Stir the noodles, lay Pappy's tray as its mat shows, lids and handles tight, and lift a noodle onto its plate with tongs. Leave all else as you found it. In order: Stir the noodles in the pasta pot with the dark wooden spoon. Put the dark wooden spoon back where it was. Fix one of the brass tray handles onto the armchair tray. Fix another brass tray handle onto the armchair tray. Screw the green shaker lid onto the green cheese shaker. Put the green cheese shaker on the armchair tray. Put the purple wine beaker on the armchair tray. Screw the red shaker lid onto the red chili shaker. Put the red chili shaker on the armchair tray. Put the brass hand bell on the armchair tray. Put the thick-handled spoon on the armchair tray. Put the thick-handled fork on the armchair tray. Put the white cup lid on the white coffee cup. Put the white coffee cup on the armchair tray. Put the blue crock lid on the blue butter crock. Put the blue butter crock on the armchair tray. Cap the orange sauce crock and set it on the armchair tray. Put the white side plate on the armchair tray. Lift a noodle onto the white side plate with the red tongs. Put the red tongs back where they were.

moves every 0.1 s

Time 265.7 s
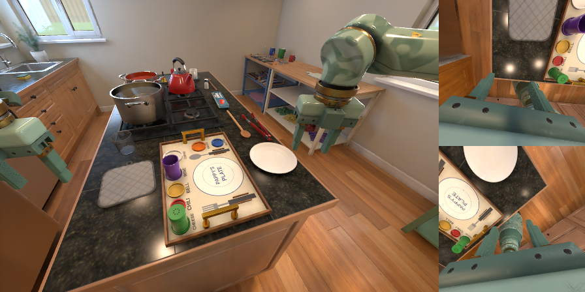C539 R555561325500600500598500482059e614510283 L413561300500600500598500517072e369511242 E490539

B496455547
B496452551
B496449554
B496447556
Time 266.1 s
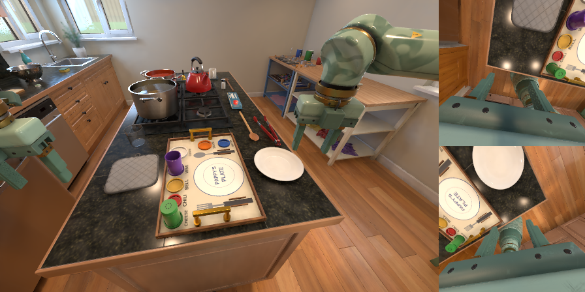C539 R555561325500600500598500482059e614510282 L412561300500600500598500517072e368511243 E490539

B496445557
B496444557
B496445557
B495447556
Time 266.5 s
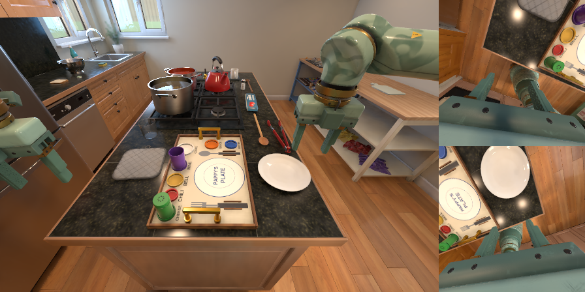C539 R555561325500600500598500482059e613510282 L412561300500600500598500517072e368511243 E490539

B496449554
B496451551
B496455547
B496460541
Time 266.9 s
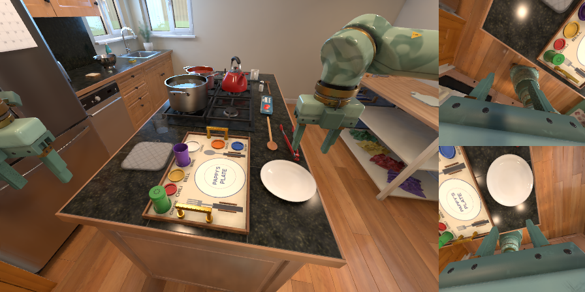C539 R555561325500600500598500482059e614510285 L412561300500600500598500518072e370511240 E490539

B497466536
B497472530
B498478523
B498485516
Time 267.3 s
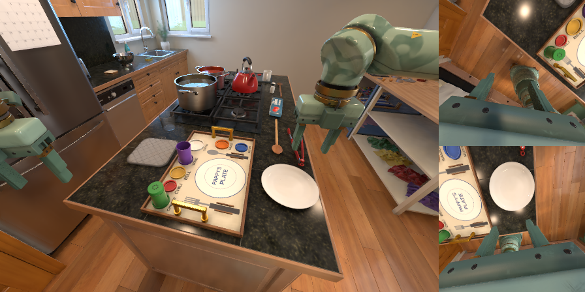C539 R555561325500600500598500482059e614510284 L412561300500600500598500518072e370511241 E490539

B499492509
B499496504
B497496504
L500500500 B492492510
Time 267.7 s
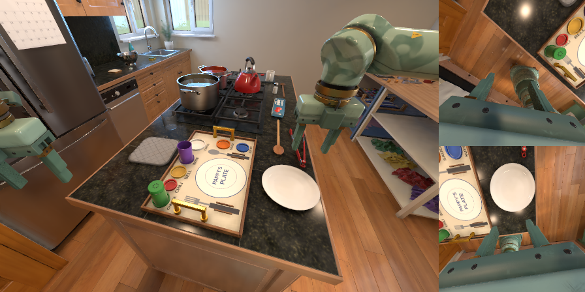C539 R555561325500600500598499482059e615510284 L413561300500600500598500518072e371511241 E490539

B488487517
B484482522
B481477527
B477473532
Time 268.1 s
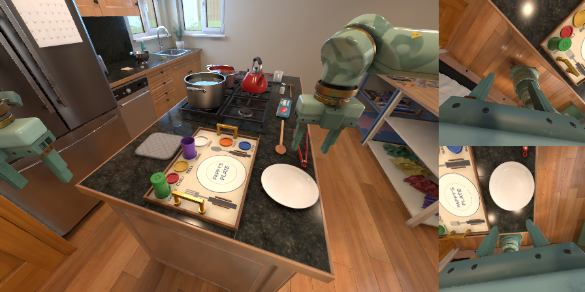C539 R555561325500600500598500482059e614510284 L413561300500600500598500517072e370511243 E490539

B475470536
B472467539
B470464543
B468462546
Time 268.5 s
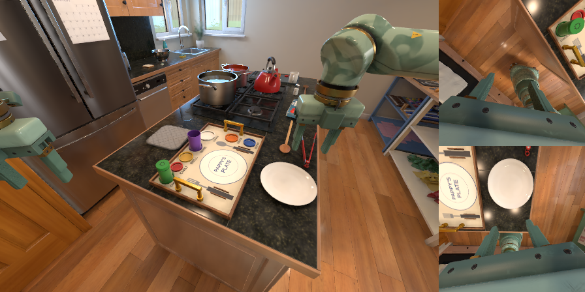C539 R555561325500600500598500482059e614510284 L413561300500600500598500517072e369511244 E490539

B467460547
B467460547
B467460548
B466460549
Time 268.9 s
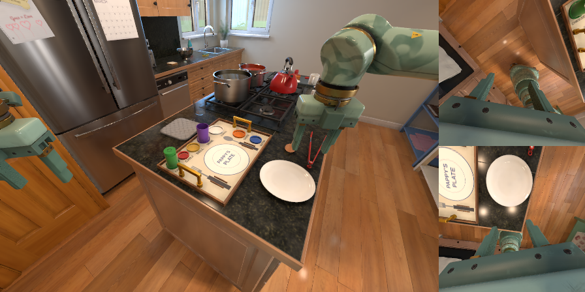C539 R555561325500600500598500482059e614510284 L413561300500600500598500517072e369511244 E490539

B467460547
B469462545
B470464543
B472467539
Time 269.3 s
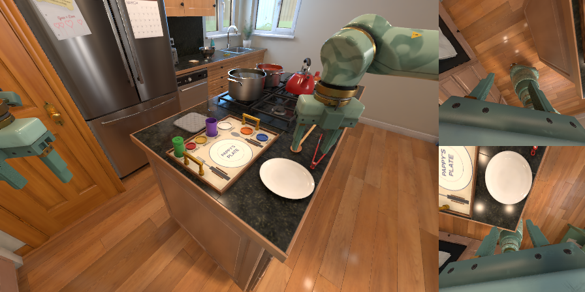C539 R555561325500600500598500482059e614510284 L412561300500600500598500518072e369511243 E490539

B475470535
B478474532
B481478527
B484482521
